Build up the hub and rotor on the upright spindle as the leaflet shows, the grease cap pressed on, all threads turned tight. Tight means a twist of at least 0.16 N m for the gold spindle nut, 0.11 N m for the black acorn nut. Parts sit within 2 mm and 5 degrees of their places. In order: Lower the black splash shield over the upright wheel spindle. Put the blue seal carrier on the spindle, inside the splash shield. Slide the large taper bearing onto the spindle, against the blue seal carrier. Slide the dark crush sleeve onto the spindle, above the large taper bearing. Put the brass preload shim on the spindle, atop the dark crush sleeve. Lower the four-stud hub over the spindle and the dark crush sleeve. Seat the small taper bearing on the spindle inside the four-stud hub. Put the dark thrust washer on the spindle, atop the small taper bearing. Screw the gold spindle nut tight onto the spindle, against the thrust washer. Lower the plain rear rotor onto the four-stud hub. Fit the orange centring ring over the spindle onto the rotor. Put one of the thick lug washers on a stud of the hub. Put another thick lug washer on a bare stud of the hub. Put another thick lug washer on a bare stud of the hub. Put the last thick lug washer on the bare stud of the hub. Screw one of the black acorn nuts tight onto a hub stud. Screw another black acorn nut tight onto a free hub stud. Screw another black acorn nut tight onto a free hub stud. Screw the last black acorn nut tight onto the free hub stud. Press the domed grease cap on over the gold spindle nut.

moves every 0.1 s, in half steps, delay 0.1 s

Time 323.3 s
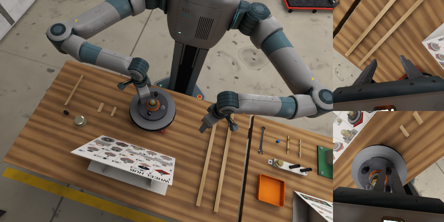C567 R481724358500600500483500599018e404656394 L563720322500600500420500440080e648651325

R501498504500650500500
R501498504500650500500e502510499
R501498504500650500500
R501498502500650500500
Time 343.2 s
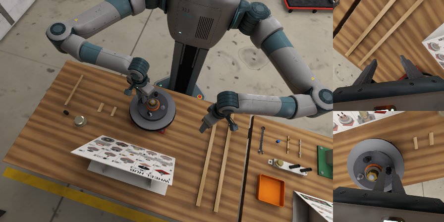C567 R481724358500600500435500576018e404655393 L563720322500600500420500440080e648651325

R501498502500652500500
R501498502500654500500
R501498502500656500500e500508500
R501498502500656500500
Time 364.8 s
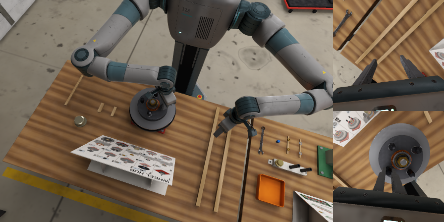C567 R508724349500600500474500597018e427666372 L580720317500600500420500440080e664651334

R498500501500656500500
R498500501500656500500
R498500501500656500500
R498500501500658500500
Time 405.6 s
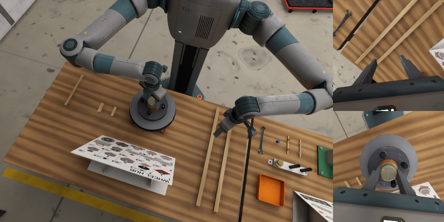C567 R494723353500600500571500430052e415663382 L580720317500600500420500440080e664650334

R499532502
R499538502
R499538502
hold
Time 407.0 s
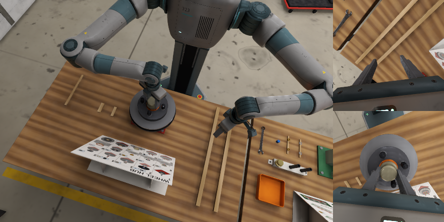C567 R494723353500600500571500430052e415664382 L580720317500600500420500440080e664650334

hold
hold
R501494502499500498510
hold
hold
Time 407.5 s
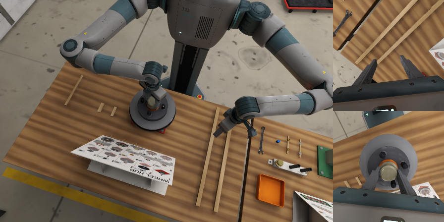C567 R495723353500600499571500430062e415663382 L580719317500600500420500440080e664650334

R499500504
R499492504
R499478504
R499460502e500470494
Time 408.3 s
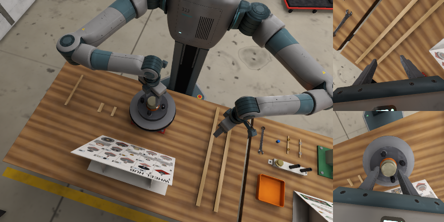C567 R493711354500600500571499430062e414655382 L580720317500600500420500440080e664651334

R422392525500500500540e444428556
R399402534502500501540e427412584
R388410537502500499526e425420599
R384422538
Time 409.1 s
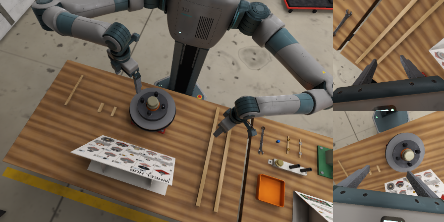C567 R465686363501600500571499430128e395638408 L580719317500600500420500440080e664650334

hold
hold
hold
hold
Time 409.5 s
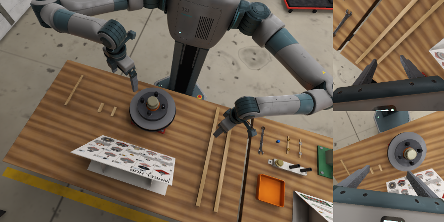C567 R463686363501600500571499430128e394638409 L580720317500600500420500440080e664650334

hold
hold
R501500504
hold
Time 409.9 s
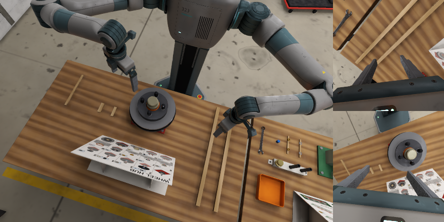C567 R463686363501600500571500430128e394638409 L580720317500600500420500440080e664650334

hold
hold
hold
hold
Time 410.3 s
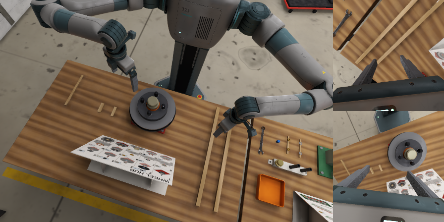C567 R463686363501600500571500430128e394638409 L580720317500600500420500440080e664650334

done
